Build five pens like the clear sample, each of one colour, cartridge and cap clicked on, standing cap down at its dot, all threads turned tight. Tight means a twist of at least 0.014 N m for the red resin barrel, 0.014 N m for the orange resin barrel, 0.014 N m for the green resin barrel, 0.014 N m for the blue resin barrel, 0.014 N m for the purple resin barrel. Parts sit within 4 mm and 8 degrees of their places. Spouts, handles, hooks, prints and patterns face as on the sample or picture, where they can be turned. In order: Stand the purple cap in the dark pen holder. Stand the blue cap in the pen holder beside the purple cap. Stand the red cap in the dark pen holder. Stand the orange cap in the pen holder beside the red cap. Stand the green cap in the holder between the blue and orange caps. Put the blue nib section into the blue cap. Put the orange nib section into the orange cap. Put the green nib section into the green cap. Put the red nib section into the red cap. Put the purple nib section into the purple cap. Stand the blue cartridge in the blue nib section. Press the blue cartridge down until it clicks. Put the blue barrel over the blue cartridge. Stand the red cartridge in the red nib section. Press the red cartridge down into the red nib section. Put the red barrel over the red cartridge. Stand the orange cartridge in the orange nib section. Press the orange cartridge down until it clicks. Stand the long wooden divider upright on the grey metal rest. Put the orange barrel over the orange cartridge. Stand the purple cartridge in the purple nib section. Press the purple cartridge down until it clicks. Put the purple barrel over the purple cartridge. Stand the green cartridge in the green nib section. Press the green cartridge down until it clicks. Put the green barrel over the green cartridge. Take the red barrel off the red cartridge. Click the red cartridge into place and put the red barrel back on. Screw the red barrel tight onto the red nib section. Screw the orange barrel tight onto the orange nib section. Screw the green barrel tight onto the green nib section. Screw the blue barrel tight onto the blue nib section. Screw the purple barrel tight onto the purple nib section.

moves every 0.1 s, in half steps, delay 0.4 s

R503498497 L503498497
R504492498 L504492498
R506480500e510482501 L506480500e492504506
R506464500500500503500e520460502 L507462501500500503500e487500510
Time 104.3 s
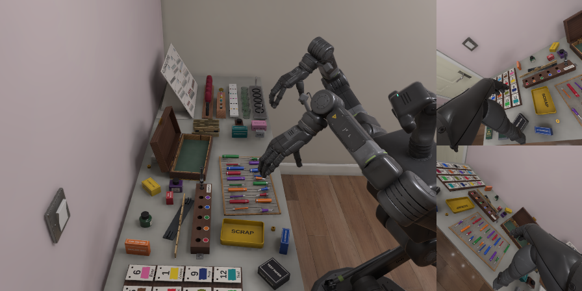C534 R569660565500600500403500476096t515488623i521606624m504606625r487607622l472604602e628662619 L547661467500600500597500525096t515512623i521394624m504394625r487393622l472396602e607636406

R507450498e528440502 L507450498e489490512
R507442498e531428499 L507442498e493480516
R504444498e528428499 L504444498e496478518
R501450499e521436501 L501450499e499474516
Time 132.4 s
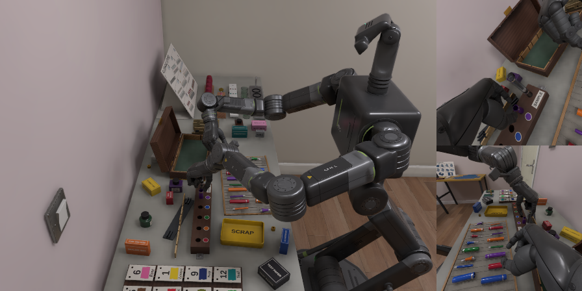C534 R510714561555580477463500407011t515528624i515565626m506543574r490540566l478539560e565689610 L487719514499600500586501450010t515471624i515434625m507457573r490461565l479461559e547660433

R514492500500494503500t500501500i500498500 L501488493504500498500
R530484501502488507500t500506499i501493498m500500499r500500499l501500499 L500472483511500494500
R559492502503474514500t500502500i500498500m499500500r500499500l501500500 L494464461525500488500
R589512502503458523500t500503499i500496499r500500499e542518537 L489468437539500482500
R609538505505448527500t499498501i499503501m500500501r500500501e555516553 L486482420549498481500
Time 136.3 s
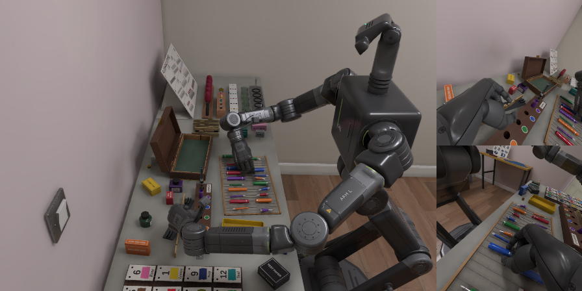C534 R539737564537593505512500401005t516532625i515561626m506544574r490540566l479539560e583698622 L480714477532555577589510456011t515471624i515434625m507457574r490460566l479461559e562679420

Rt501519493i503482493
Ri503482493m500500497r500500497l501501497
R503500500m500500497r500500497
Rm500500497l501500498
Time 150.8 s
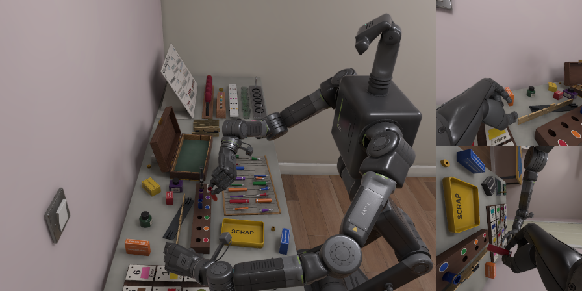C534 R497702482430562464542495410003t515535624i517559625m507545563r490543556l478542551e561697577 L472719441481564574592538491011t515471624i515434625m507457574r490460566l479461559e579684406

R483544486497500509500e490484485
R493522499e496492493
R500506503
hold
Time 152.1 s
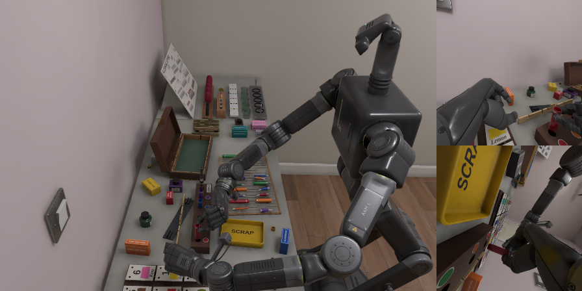C534 R488720463419537455549499413002t516535624i517559625m507545563r490543556l478542551e561697567 L472719441481564574592538491011t515471624i515434625m507457574r490460566l479461559e579684406

R503510503e501498496 L503498503
R503512503e501500496
R501510501e500500494
R501510501e498500496
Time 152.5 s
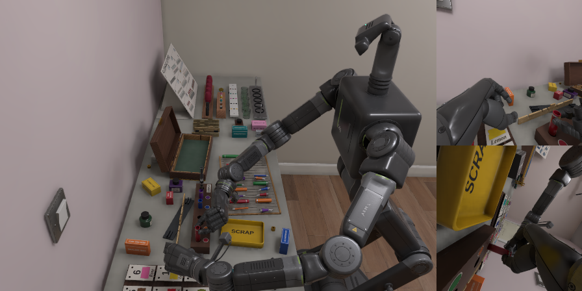C534 R488722463419537454549497413002t516535624i516559625m507545563r490543556l478542551e561696568 L472719441481564574592538491011t515471624i515434625m507457574r490460566l479461559e579684406

R501508501e498500496
R503508503e501500496
R503510503e501500496
R504510501e500500494
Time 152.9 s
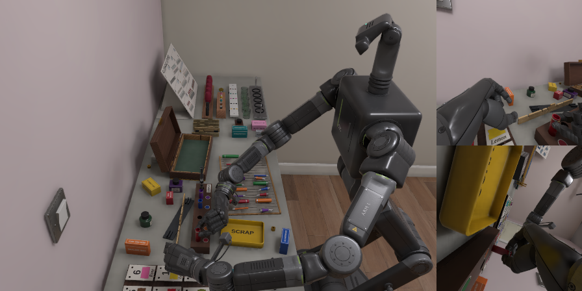C534 R488725463419537454549497413002t516535624i516559625m507545563r490543556l478542551e561697568 L472720441481564574592538491011t515471624i515434625m507457574r490460566l479461559e579684406

R501508501e500500494
R501502501
hold
hold
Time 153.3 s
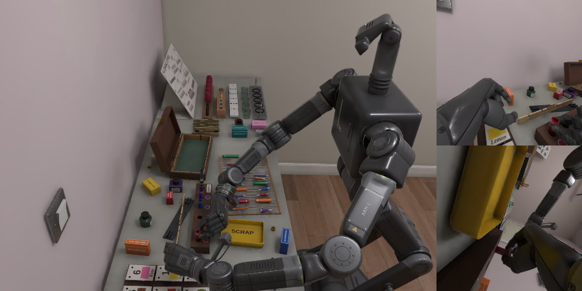C534 R489727463419537454549498413002t516535624i516559625m507545563r490543556l478542551e561697567 L472720441481564574592538491011t515471624i515434625m507457574r490460566l479461559e579684406

hold
Rt503514495i502486495
Rt501506498i500494498
Rt500499500i500501500
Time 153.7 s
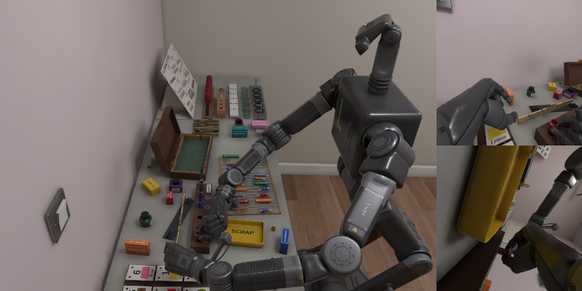C534 R489728463419537454549498413003t516535624i516559625m507545563r490543556l478542551e561697567 L472720441481564574592538491011t515471624i515434625m507457574r490460566l479461559e579684406

Rt500499500i500501500e494492500
Rt500499500i500502500
Rt500498500i500502500
Rt500497500i500503500
hold
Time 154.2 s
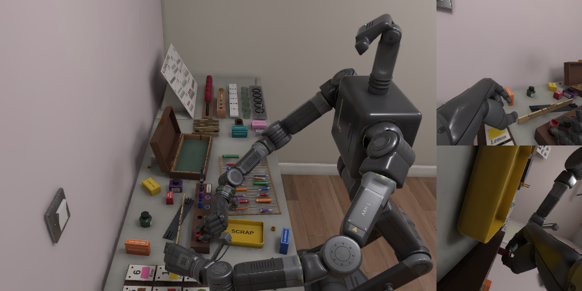C534 R489728463419537454549497413005t516533624i516560625m507545563r490543556l478542551e561696567 L472720441481564574592538491011t515471624i515434625m507457574r490460566l479461559e579684406

Rt500498500i499502500m500498503r500498504l501498502
Rt500498500i499502500m500500506r500499503l500499503
Rm500499509r500498507l501498506
R503494503r500499504
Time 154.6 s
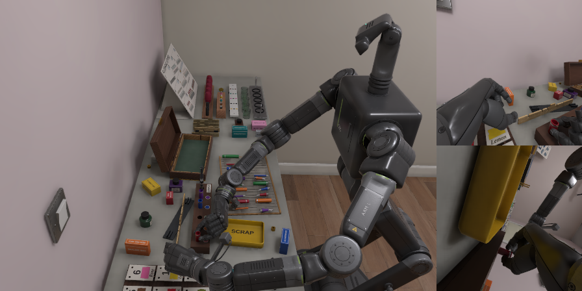C534 R489728463419537454549497413009t515531624i516563625m507545563r490543556l478542551e561696568 L472720441481564574592538491011t515471624i515434625m507457574r490460566l479461559e579684406

R504490504m500499505l500500503
R507484504m500500502r500500502l500500502
R510478507m500500502r500500502l500500502
R514464508
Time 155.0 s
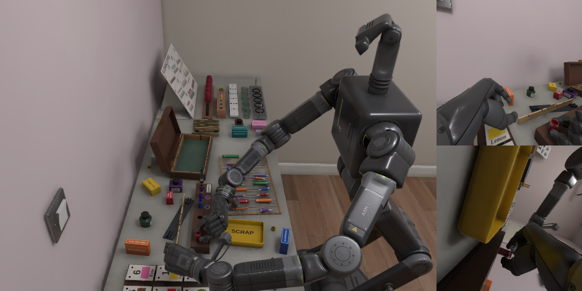C534 R489728463419537454549497413011t515529624i515565625m507544570r490541561l479540555e561696568 L472720441481564574592538491011t515471624i515434625m507457574r490460566l479461559e579684406

R519458512r500500502
R516462510
Rr500499501
R504494501r500499501e494492500
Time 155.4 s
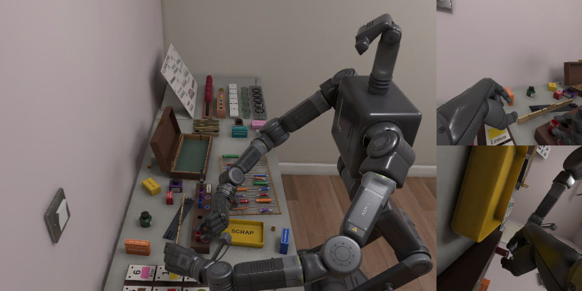C534 R490725464419537454549498413011t515528624i515565625m507543574r490541564l478540559e558693572 L472720441481564574592538491011t515471624i515434625m507457574r490460566l479461559e579684406

hold
hold
R503498503
hold
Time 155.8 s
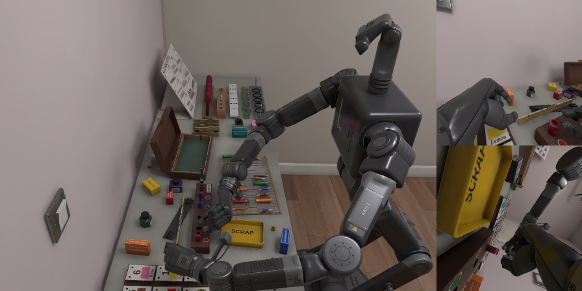C534 R492720466419537454549498413011t515528624i515565625m507543574r490540566l478540559e555689575 L472720441481564574592538491011t515471624i515434625m507457574r490460566l479461559e579684406

hold
R504496501
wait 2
R503496503
hold
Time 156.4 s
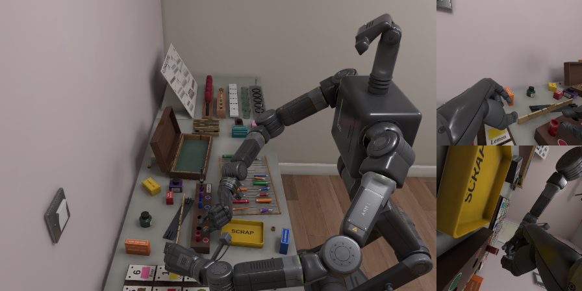C534 R492720465419537454549498413011t515528624i515565625m507543574r490540566l479540559e555689576 L472720441481564574592538491011t515471624i515434625m507457574r490460566l479461559e579684406

hold
R503478506 Lt500497500i500503500
R504456510501500499500 L503494503t500496499i500502499
R496424524504502498500 L506478506499502501500t501492498i501506498m500500497r500500497l500500498
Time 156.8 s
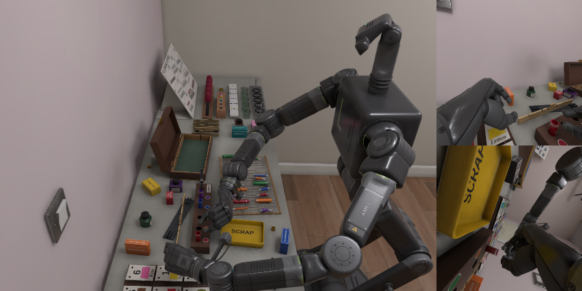C534 R492720465419537454549498413011t515528624i515565625m507543574r490540566l479540559e555689576 L472720441481564574592538491011t515471624i515434625m507457574r490460566l479461559e579684406

R484406540510504498500 L512460511497504500500t500501500i500499500m499500500r499500500l500501500
R462400557513506498500 L525436529493514502500t500498499i500502500r500500499l500500499e512464470
R448408569514506497500 L543424550489524500500t500495499i500504500m500500498r500499498l500499498e512454464
R434424578510504496500 L561430569484534502500r500500497l501500497e512454467
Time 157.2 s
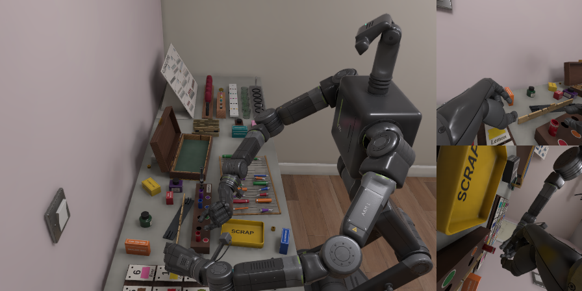C534 R492715466420538454549498413011t515528624i515565625m507543574r490540566l479540559e554687579 L472719441481564574592538491007t515469624i515437625m507457574r490460566l479461559e579684406

R427438582507502496500 L572446583482540502500r500500497l501499497e507462476
R416456588 L580462593480544500500t499505501i499496501m500500503r500500503l500501503
R416470588499498499500 L581472595479544502500t499507502m500500502r500499503l500500502
R416490588493496499500 L581484595479546502500m500500502
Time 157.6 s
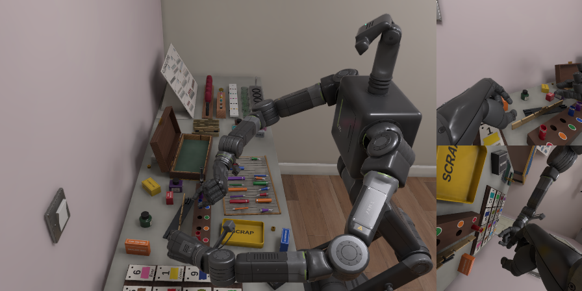C534 R484697478419542460546504411011t515528624i515565625m507543574r490540566l479540559e549675586 L478708447488568572590538479001t516464623i516440624m506457572r490459564l479460557e582676399

R420506581489496503500 L583490599479548502500m500500501r500500501l500500501
R432532568486496506500 L581498597479546499500e472488515
R443548556486496509500 L584504597479546499500e468490519
R465552536 L583510596479546502500e462496525
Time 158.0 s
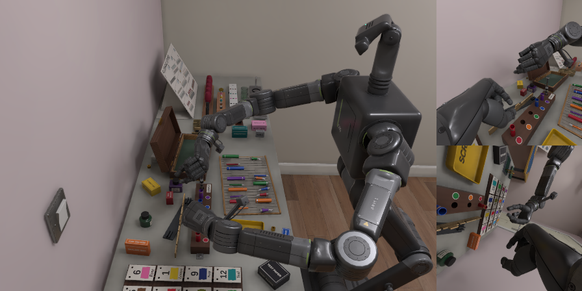C534 R468689495420545460546504411011t515528624i515565625m507543574r490540566l479540559e548672589 L494701465507578563579534449004t515467624i515438625m507457573r490459565l479461558e582671397

R485544519496500504500 L584516597479546502500e457504533
R497524506 L584522597479544502500e453506541
R502508504 L583528596480544500500
L581540595480542500500
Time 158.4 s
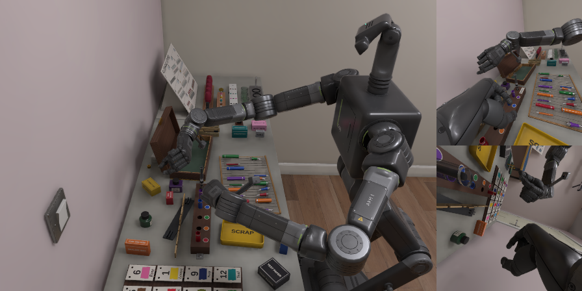C534 R454696507420538454549497413011t515528624i515565625m507543574r490540566l479540559e549677582 L511702483524586545559524423006t515469624i515437625m507457574r490460566l478461559e576669400

L577548590480540500500
L570564581483536500500
L561574569486532500500
L543576547490522502500
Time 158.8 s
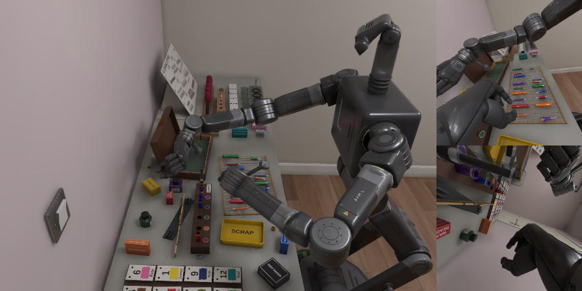C534 R453700508419537454549497413011t515528624i515565625m507543574r490540566l479540559e549678581 L527708501534591524532512406006t515469624i515437625m507457574r490460566l478461559e566671410

L526564528493514502500e491522533
L510540510
hold
hold
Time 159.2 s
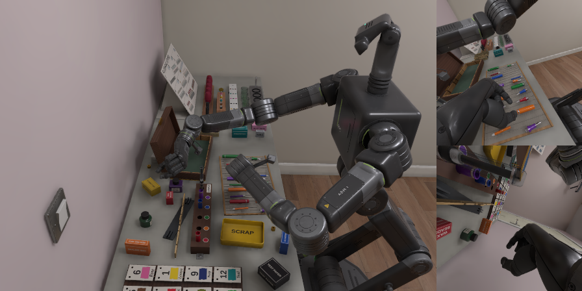C534 R453701508419537454549497413011t515528624i515565625m507543574r490540566l479540559e549678581 L540721515537593505509501400006t515469624i515437625m507457574r490460566l478461559e559678422

R503498500
hold
hold
hold
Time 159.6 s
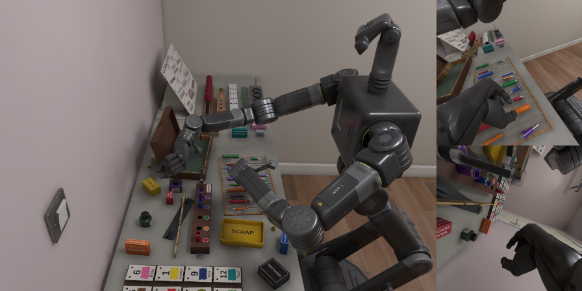C534 R453700508419537454549497413011t515528624i515565625m507543574r490540566l479540559e549678581 L542728517537593501505499400006t515469624i515437625m507457574r490460566l478461559e559679424

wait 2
L503516500
L501534499501500499500
L503542500
L501534501
L501524501
L500516500
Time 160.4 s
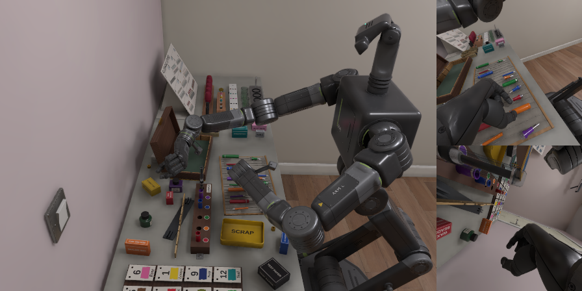C534 R453701508419537454549497413011t515528624i515565625m507543574r490540566l479540559e549678581 L542731517537593501505500400006t515469624i515437625m507457574r490460566l478461559e560681424

hold
L503502500
hold
hold
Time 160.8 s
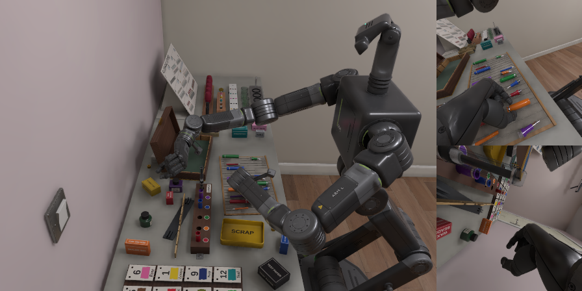C534 R453701508419537454549497413011t515528624i515565625m507543574r490540566l479540559e549678581 L542737517538593502505500400006t515469624i515437625m507457574r490460566l478461559e561683425

Lt500495500i500503500
hold
Lt500495500i500504500
Lt500497499i500502499
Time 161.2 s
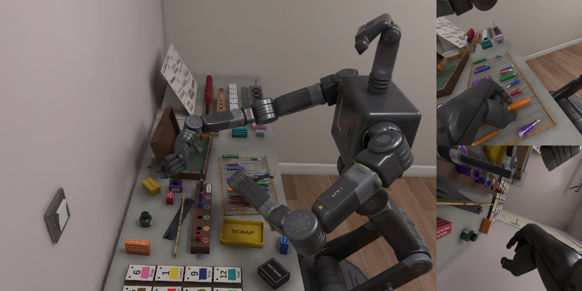C534 R453701508419537454549497413011t515528624i515565625m507543574r490540566l479540559e549678581 L542737517538593502505500400006t515468624i515437625m507457574r490460566l478461559e561683425

Lt501491497i502508497m500500498r500500498l501500499
Lt501485495i502514495m500500497r500500497l501500497
Lt501483494i502515495
Li502515495m500500497r500500497
Lm500500497r500500497l501500498
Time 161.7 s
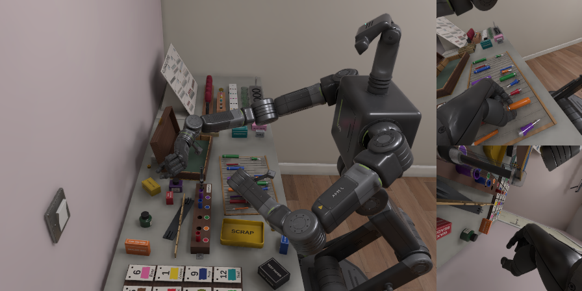C534 R453701508419537454549497413011t515528624i515565625m507543574r490540566l479540559e549678581 L542737516538593502505500400003t515466625i515439625m507457574r490460566l478461559e561683425

Lm500500497l501499498
Lm500500497r500500497l500499498
L501496501m500500497l500500498
L501478501499502501500m500500497r500499497l500500498
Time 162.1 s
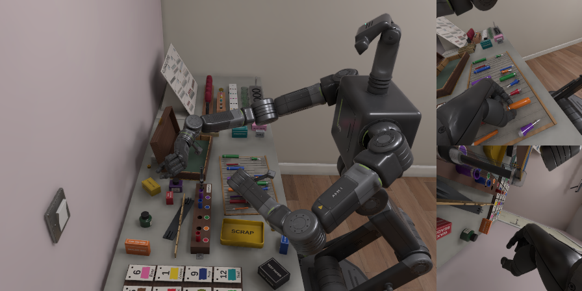C534 R453701508419537454549497413011t515528624i515565625m507543574r490540566l479540559e549678581 L542737517538593502505500400001t515465624i516440625m507457570r490460562l479461556e561683425

L499454499497502503500
L491418495492500509500t502490497i502510497m500500497l500499498
L480396489483498514500t501494498i501506498m500499498r499499498e469430492
L467386482471498525500t501492498i501507498e458408501
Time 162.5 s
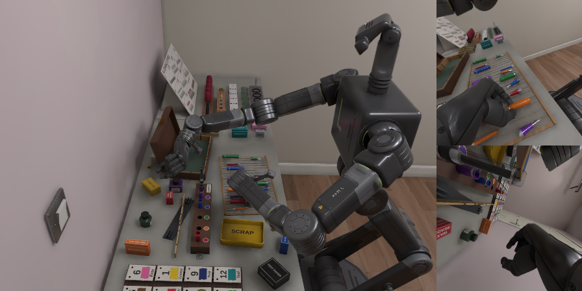C534 R453701508419537454549497413011t515528624i515565625m507543574r490540566l479540559e549678581 L542736517538593501505500400001t515465624i516440625m507456566r490460559l479460553e560683425

L456396474461496532500t501490497i501510497m500499499r499499499l500499499
L448412467454492539500t502488496i502511496r500498499
L444430466454488545500t501486495i502513495
L441446463456486549500t502485495i503514495
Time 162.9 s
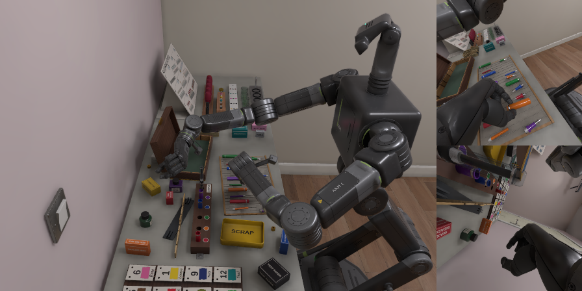C534 R453701508419537454549497413011t515528624i515565625m507543574r490540566l479540559e549678581 L537719514529595491506489401002t515465624i516440625m507456563r490458556l479459551e555671424

L441460460457482553500t502484495i503515495
L443474459460480553500i502515495
L441484460466478556500
L440494459470476557500
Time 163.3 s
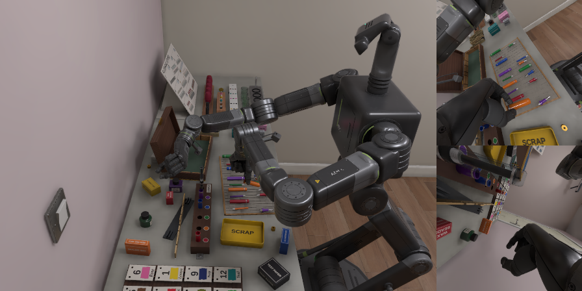C534 R453701508419537454549497413011t515528624i515565625m507543574r490540566l479540559e549678581 L525704506502593464520464409002t515465624i516440625m507455563r490457556l478459551e549654427

L443502459473476560500
L441512457479476563500e495500514
L440520456483476564500
L438534452487478565500
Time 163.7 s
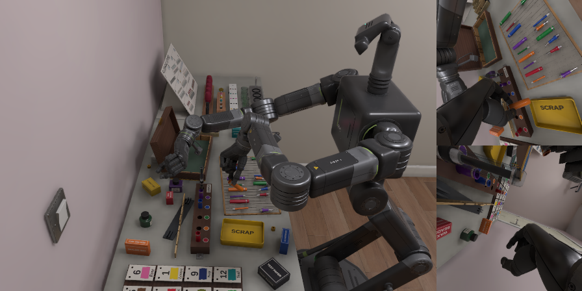C534 R453701508419537454549497413011t515528624i515565625m507543574r490540566l479540559e549678581 L512700497478578441548456424001t515464624i516440625m507455563r490457556l478459551e547647430

L440548450489478564500
L445562450493482557500
L454572456495486545500e503558514
L468568467498492528500e504546510
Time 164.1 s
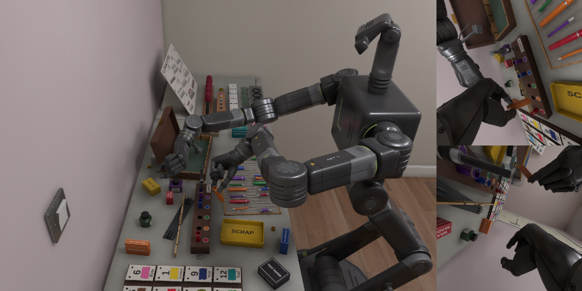C534 R453701508419537454549497413011t515528624i515565625m507543574r490540566l479540559e549678581 L499703487460556427576474440001t515464624i516440625m507455563r490457556l478459551e546649432

L481554479499498516500
L494530489
L501512496499500501500t502490497i502511497
Lt501495498i501506498
